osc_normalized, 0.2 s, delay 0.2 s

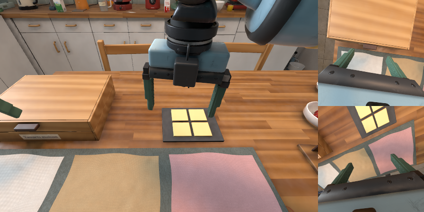R 466 10 212, 0 0 -100, 0 -100 0, 110. L 411 422 183, 39 6 -92, 11 -99 -2, 93. Base. Head 10 42. Camera 241 14 412, 73 13 -67, 17 -98 0

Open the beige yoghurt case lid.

[0.000, 0.000, 0.000, 0.000, 0.000, 0.000, -1.00, 0.026, 0.003, -0.099, 0.007, -0.145, 0.043, -0.63, 0.000, 0.000, 0.000, 0.000, 0.000]
